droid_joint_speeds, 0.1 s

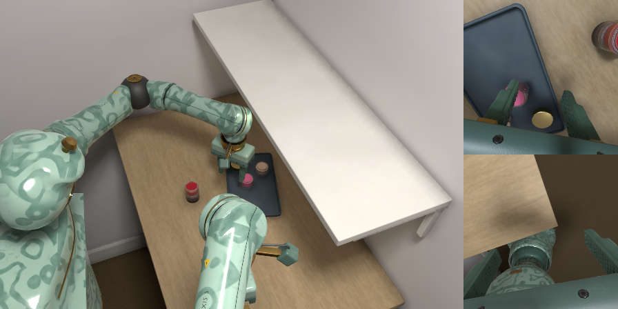R joints 144 42 -95 106 -101 128 -159, 432 -182 323, 0 0 -100, 0 -100 0, 110. L joints 97 50 -83 94 124 -114 -51, 552 285 71, -2 1 -100, -73 68 2, 55. Torso joints 217. Base. Camera 348 -500 1033, 17 65 -74, 97 -24 1

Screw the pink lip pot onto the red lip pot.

[0.00, 0.00, 0.00, 0.00, 0.00, 0.00, 0.00, 0.00, 0.09, -0.29, -0.19, -0.61, -0.03, 0.17, 1.24, 0.50, 0.000, 0.000, 0.000, 0.00]
